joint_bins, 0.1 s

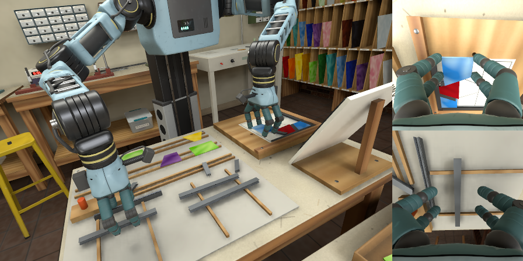R joints 20 60 -23 75 65 -82 13, 452 -501 887, 2 3 -100, 97 -26 1, 60, tips 19 -38 121, 19 38 121, -19 38 121, -19 -38 121. L joints 83 4 -111 75 -91 67 -120, 448 -41 902, -2 -2 -100, -97 23 1, 49, tips 19 32 131, 19 -33 131, -19 -33 131, -19 33 131. Torso joints 797. Base. Camera 818 -554 1211, -74 52 -43, 62 77 -13

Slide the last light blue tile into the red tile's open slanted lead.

128 128 128 128 128 128 128 136 128 128 128 128 128 128 128 128 128 128 128 128 128 128 128 128 128 128 128 79 128 128 128 128 128 128 128 128 128 128 128 128 128 128 128 128
